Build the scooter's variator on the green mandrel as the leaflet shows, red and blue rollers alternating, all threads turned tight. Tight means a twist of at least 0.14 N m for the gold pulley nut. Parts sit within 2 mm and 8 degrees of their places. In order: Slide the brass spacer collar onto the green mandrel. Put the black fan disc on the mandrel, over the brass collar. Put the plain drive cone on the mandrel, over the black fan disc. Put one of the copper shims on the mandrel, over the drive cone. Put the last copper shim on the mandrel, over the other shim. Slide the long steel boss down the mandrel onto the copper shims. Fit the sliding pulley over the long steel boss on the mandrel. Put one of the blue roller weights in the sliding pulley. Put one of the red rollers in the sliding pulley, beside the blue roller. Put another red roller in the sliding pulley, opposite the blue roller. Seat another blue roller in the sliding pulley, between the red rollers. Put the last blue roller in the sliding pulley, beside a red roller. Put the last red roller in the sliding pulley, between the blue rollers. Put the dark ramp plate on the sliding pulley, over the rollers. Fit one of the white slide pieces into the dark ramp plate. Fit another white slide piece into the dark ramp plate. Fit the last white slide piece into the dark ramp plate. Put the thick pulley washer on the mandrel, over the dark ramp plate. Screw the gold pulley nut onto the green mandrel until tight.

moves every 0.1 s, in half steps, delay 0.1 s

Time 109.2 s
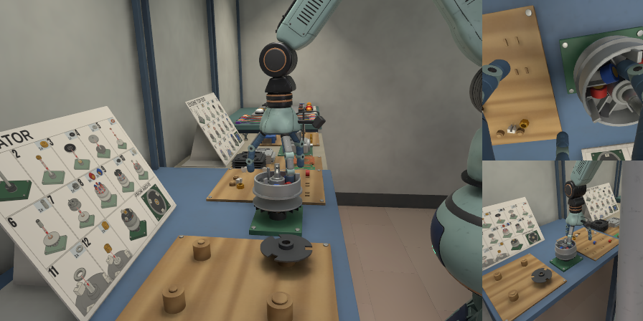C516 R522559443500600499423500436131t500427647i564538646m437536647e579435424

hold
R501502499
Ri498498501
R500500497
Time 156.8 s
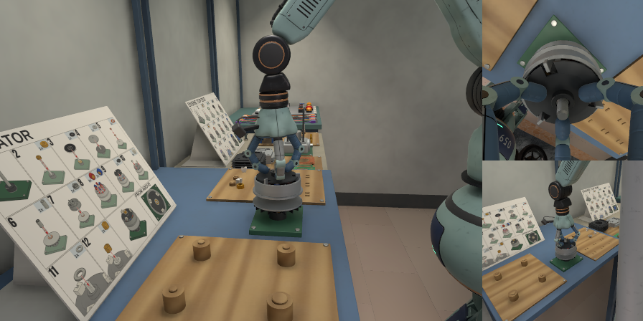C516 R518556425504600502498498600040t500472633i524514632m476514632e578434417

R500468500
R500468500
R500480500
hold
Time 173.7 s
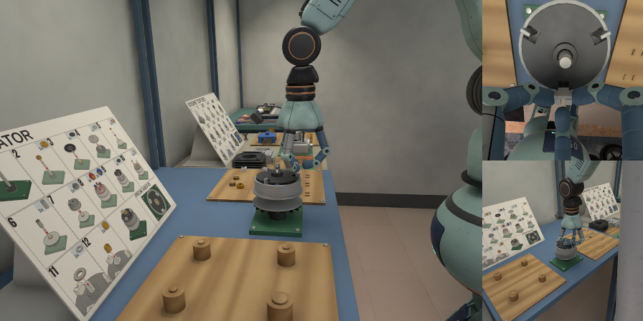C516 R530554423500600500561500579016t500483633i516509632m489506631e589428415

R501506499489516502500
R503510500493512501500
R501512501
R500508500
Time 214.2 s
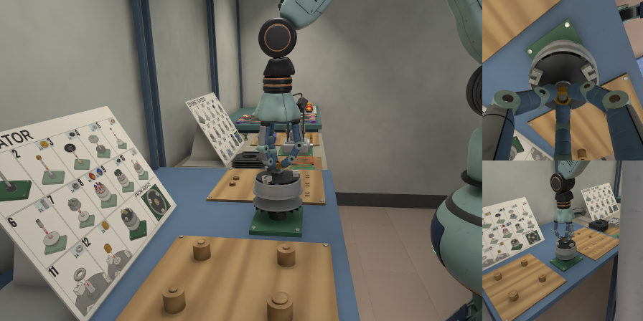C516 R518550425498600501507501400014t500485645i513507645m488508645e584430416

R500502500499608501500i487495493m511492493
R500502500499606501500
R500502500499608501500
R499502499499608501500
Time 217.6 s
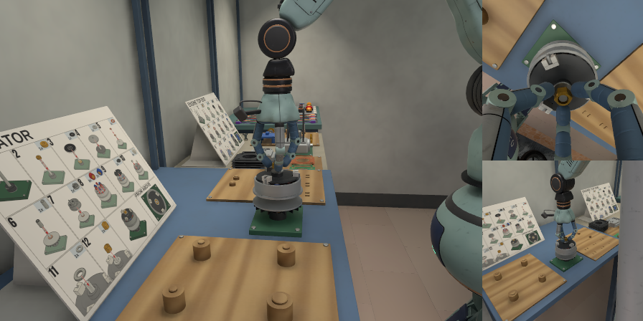C516 R518550425499600501470499595025t500480646i518510646m483511646e584431416

R500500500501392499500t500498500
R500498500501394499500
R500498500501392499500m499501500
R500500500501392499500
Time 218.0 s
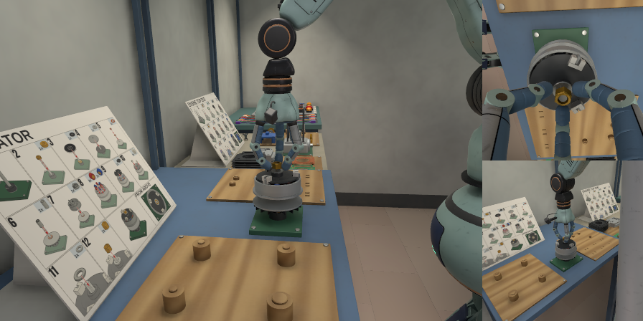C516 R519550425499600501415498553027t500478646i519511647m482510646e584430416

R500500500501394499500
R500500500501392499500
R500500500501392499500
R500500500501392499500
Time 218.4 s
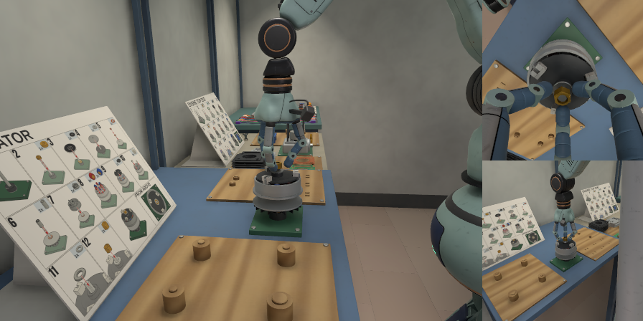C516 R519550425499600501406499465028t500478646i519511647m481511646e584430416

R500500500501392499500
R499500501501392499500
R500500500501394499500
R500500500503394500500
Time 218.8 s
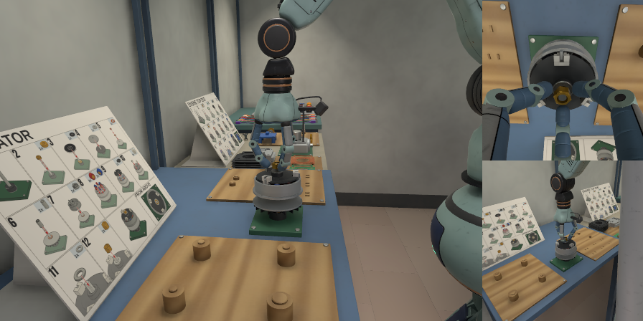C516 R518550425499600500452500412028t500478646i519511647m481511646e584430416

R500498500503394500500
R500498500501392499500
R500500500501390499500
R500500500501392499500
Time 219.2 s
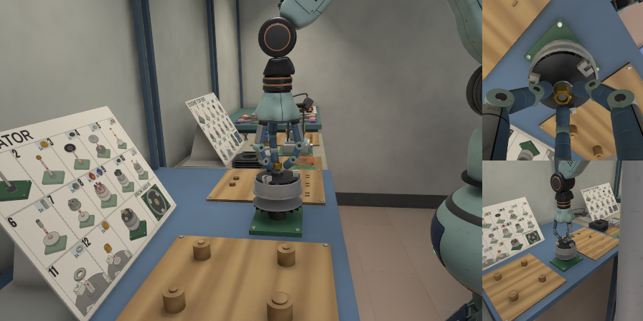C516 R518550425498600501531501405028t500478646i519511647m481511646e584430416

R500500500501394499500
R500500500501392499500
R500500500503400500500t500504500i496497500m504497500
R500500500503436500500
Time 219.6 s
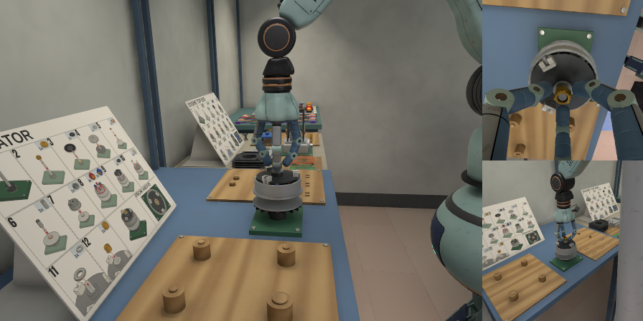C516 R518549425498600501592502460024t500480646i517510647m483510646e584430416

Rt500504500i495497500
Rt500504500i495498500m504498500
Rt500504500i496498500m504498500
Rt500502500i498499499m502499500
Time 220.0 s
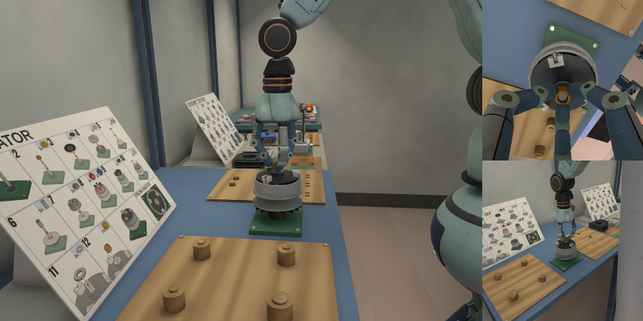C516 R518549425498600501593502464017t500484647i514508647m486508647e584430416

R499500499500510500500t500505498i491495495m508496496
R499500499499546501500t500510494i484491490m514492491
R500500500499586501500t500511494i483491490m514491491
R500500500499604501500t500511494i482491489m514491491
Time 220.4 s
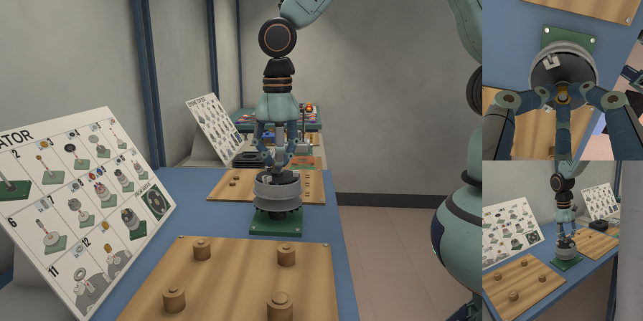C516 R518550425498600501576502434014t500485646i513507646m488508646e584430416

R500498500499606501500t500512494i481491489m516490490
R500498500497606503500t500514493i479490487m518489489
R500498500497608503500t500515492i478489486m519488487
R500498500497606500500
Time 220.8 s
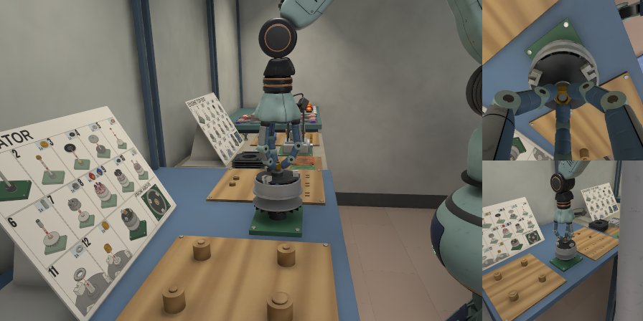C516 R518550425498600501505501400013t500485646i513507646m488508646e584430416

R500498500497608500500
R500498500499608501500
R500498500499608501500
R500498500499606501500
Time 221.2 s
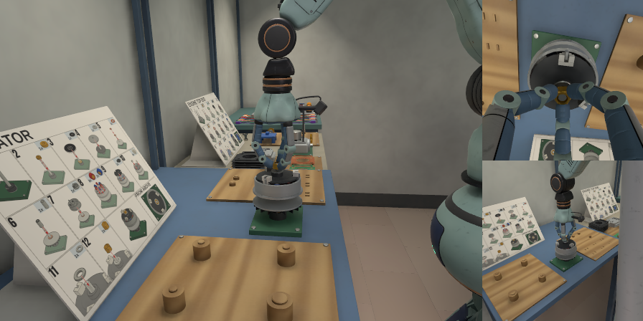C516 R518550425499600501431500427013t500485646i513506646m488507646e584430416

R500498500499608501500
R500498500499608501500
R500498500497606503500
R500498500497606503500
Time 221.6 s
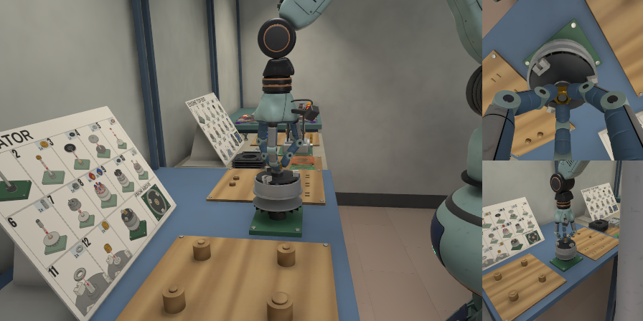C516 R518550425498600501400498500013t500485646i513506646m488507646e584430416

R500498500499608501500
R500498500499608501500
R500498500499606501500
R500498500499606501500
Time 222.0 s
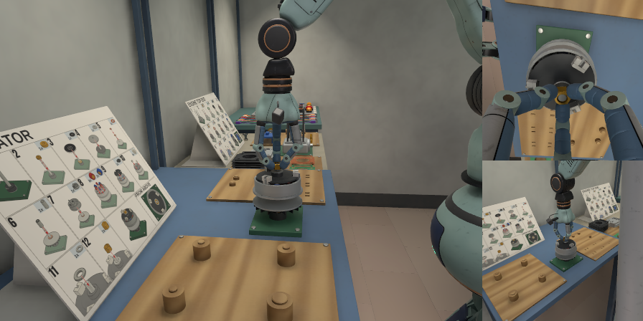C516 R518550425499600501431498572013t500485646i513507646m488507646e584430416

R499498499499608501500
R499498499499608501500
R500498500499608501500
R500498500497606503500
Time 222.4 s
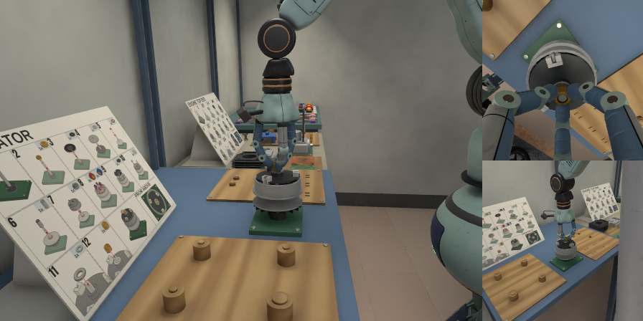C516 R518550425499600501505499600013t500485645i513507646m487507646e584431416

R499498499499606501500
R499498499499608501500
R499498499499600501500
R500498500499562501500
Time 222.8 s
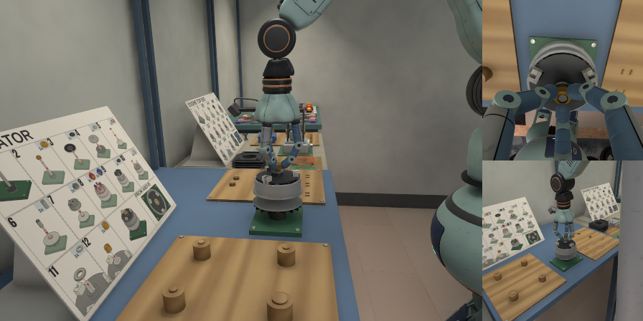C516 R518550425499600500575501566013t500485645i513507646m488508646e584431416

hold
hold
Rt500509495i484493491m512491492
Rt500507497i488495494m509493495
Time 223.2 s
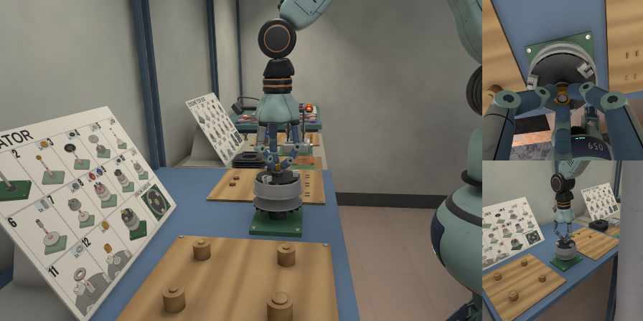C516 R518550425498600500581501559014t500485645i513507646m487507646e584431416

Rt500503499i496498498m504498498
Rt500499500i501500500m500501500
Rt500497500i503501500m498502500
R500500500500492500500t500496500i504502500m497502500
R500500500501454499500
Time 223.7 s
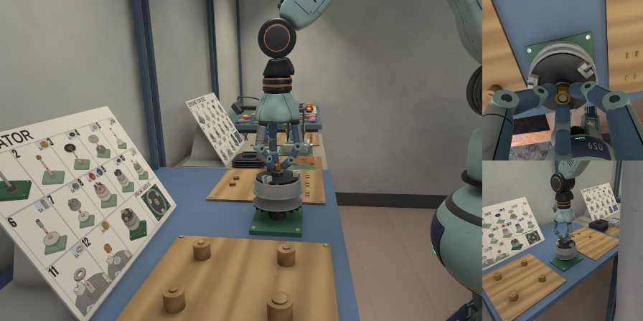C516 R518550425498600500576501565021t500481646i516509647m484510646e584430416

R500500500501414499500i503502500m498501500
R500500500503394500500t500499500m498501500
R500500500503392500500t500498500m498501500
R501500499501394499500
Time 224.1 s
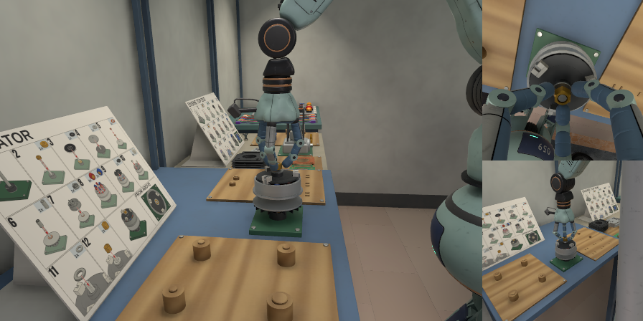C516 R518550425498600501518499598025t500480646i518510647m482511646e584430416

R500500500501392499500
R500500500501392499500t500499501
R500500500501392499500m499500500
R500500500501392499500
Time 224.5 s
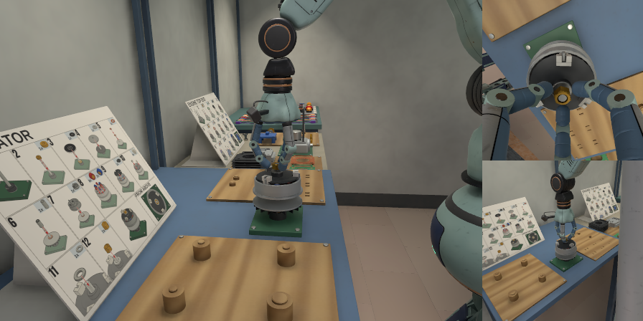C516 R518550425498600500441499580027t500478647i519510647m481511646e584430416

R500500500501394499500
R500500500503392497500
R500500500503390500500
R500500500501390499500
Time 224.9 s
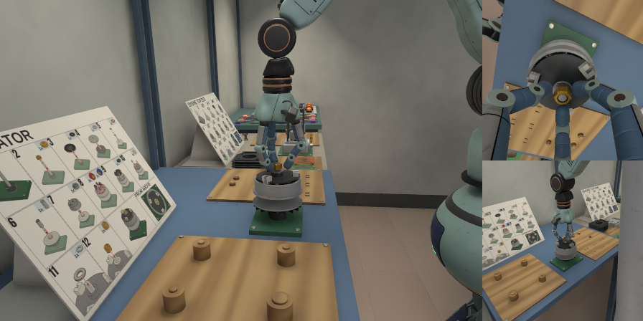C516 R518550425498600501400498502028t500478647i519510647m481511646e584430416

R500500500501392499500
R500500500501394499500
R500500500501394499500
R500500500503390500500
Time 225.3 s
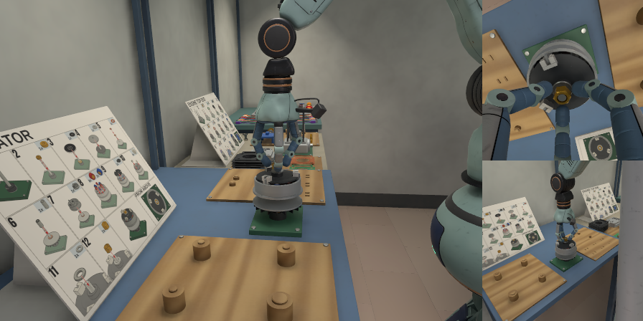C516 R518550425499600500423499436028t500478647i519510647m481511646e584430416

R500500500503392500500
R500500500501392499500
R500500500503392497500
R500500500501392499500
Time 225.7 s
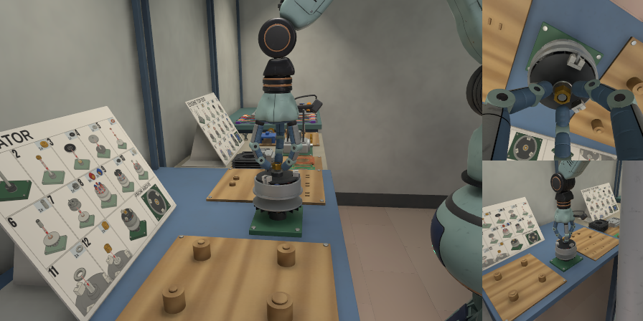C516 R518550425499600501495501400028t500478647i519510647m481511646e584430416

R500500500501394499500
R500500500503392500500
R500500500503392500500
R500500500501390499500
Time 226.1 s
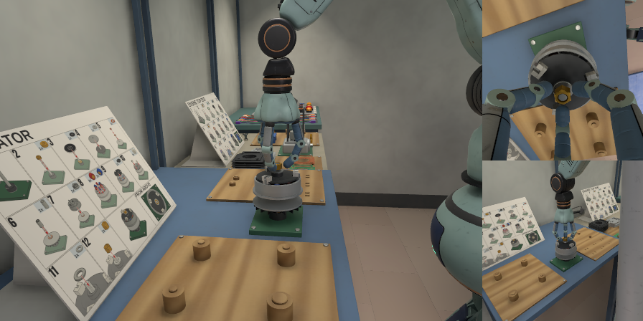C516 R518550425498600501568502427028t500478647i519510647m481511646e584430416

R500500500501398499500t500506500i495498500m504498500
R500500500501440499500
R500500500500478500500t500506500i495497500m504498500
Rt500505500i496497500m504498500
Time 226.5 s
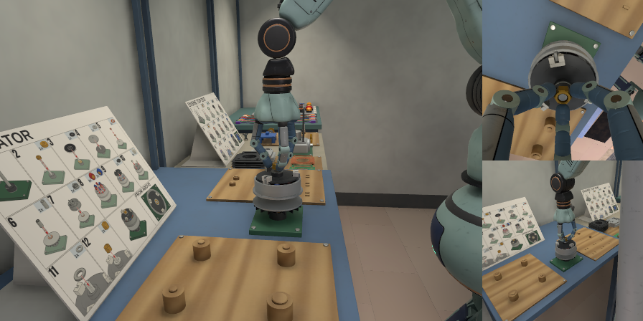C516 R518550425499600500595502468018t500484647i515509647m485509646e584431416

Rt500501499i499499499m504498500
Rt500504498i495497498m503498499
R500500500500510500500t500510495i488493493m509494494
R500500500500546500500t500514494i484490491m513492492
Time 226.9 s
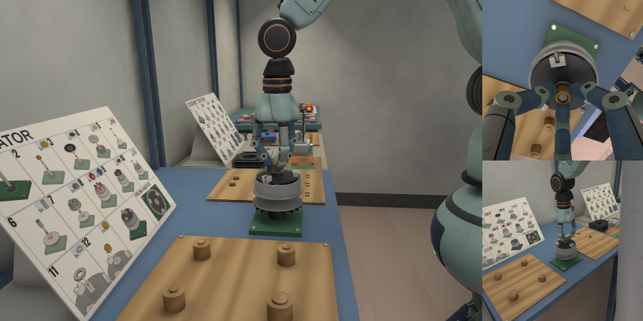C516 R518550425498600500594502465015t500485647i514508647m487508646e584430416

R500500500499586501500t500513494i484490491m513492492
R500500500499606501500
R501500499499608501500t500514493i482490489m514491491
R501498499499608501500t500515492i480489488m516490490
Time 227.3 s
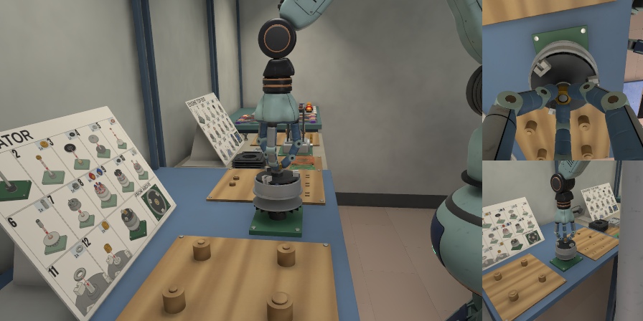C516 R518550425498600501547502412014t500486647i513507646m487508646e584430416

R500498500499608501500t500517491i478488486m518489488
R499500499497608500500
R499498499497608500500
R499498499499606501500i479488486
